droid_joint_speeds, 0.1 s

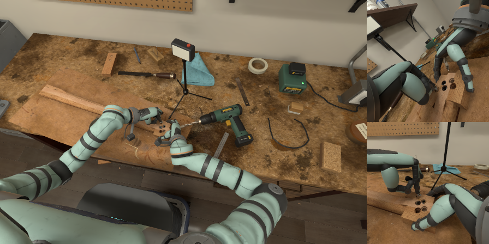R joints 37 45 -66 119 16 -61 139, 423 -39 27, 16 69 -71, 97 -22 1, 67, tips 13 -2 105, 18 78 106, 3 78 106. L joints 23 13 -29 107 51 -71 17, 452 -14 52, 16 -30 -94, -67 67 -33, 0, tips 19 -36 70, 15 -37 104, 5 -37 62. Torso joints 335. Base. Camera 119 -211 750, 44 12 -89, 20 -98 -4

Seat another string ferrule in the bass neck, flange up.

[0.00, 0.00, 0.00, 0.00, 0.00, 0.00, 0.00, 0.36, 0.000, 0.000, 0.000, 0.000, 0.000, 0.000, 0.000, 0.000, 0.000, 0.02, -0.01, -0.01, -0.08, -0.01, 0.06, -0.04, 1.00, -0.007, -0.004, -0.011, 0.012, 0.023, -0.005, 0.000, 0.000, 0.000, 0.000, 0.000, 0.000, 0.00]
